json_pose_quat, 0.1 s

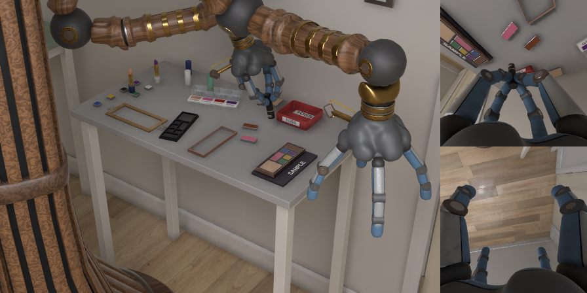R 495 -579 236, 3 0 -100, 88 -48 3, 195, tips 0 -110 179, 109 0 179, 0 109 179, -109 0 179. L 615 41 125, 35 -10 -93, -57 76 -30, 13, tips 0 15 177, 17 -1 178, 0 -18 178, -16 1 177. Camera -215 -1402 1017, 36 76 -54, 90 -44 -2
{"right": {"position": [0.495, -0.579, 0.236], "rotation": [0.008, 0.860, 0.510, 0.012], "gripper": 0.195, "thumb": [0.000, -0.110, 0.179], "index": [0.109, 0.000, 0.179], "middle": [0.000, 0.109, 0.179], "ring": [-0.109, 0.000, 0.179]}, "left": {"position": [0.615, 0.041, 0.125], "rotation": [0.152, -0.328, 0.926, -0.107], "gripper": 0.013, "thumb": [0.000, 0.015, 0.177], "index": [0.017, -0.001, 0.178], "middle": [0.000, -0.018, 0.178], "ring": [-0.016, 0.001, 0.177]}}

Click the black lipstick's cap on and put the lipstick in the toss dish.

{"right": {"position": [0.495, -0.580, 0.236]}, "left": {"position": [0.663, 0.055, 0.127], "rotation": [0.163, -0.402, 0.896, -0.099], "gripper": 0.000, "thumb": [0.000, -0.012, 0.158], "index": [-0.023, 0.000, 0.146], "middle": [0.000, 0.023, 0.146], "ring": [0.023, 0.000, 0.146]}}
